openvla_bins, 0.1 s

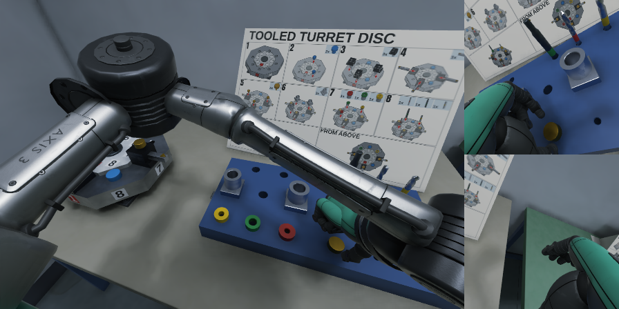R 476 -11 102, 4 76 65, 67 -50 55, 96, tips 15 -12 123, 21 106 124, 4 106 125, -13 107 122, -28 104 102. L 195 151 350, 4 76 65, -5 65 -76, 25, tips 15 -19 124, 15 -74 125, 6 -44 74, -10 -40 66, -21 -39 60. Base. Head 17 32. Camera 385, -5 -76 -65

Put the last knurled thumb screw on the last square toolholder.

128 128 128 128 128 128 255 128 128 128 128 128 128 128 128 128 128 128 128 128 128 128 129 133 131 128 128 128 66 128 128 128 128 128 128 128 128 128 128 128 128 128 128 128 128 128 128 128 128
